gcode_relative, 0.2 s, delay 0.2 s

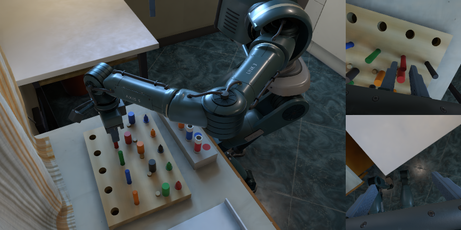R 372 -187 222, 0 0 -100, 0 -100 0, 110. L 503 327 88, 0 0 -100, 36 -93 0, 25. Base. Camera 375 849 727, -6 -67 -74, -100 7 1

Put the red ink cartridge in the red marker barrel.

T2 G91 G1 X0.0 Y0.0 Z0.0 A0.0 B0.0 C0.0 S9.2
